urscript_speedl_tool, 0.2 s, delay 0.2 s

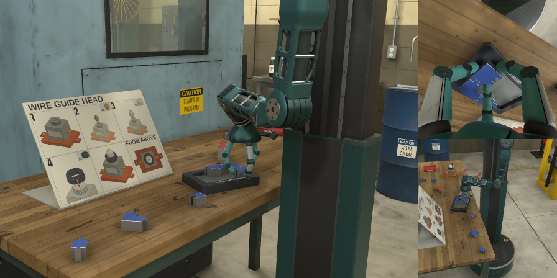R 113 418 1346, -1 100 1, -70 0 -71, 41, tips 0 -28 151, 24 14 151, -27 16 152. Base. Camera 460, 0 23 97, 100 -2 0

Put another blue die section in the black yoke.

speedl(in_tool([0.000, 0.007, -0.074, 0.00, 0.00, -0.04]), a=5)
rq_move(155)
set_thumb([0.000, 0.000, 0.000])
set_index([0.003, 0.005, 0.001])
set_middle([0.006, -0.004, -0.001])
set_base([0.000, 0.000, 0.00])
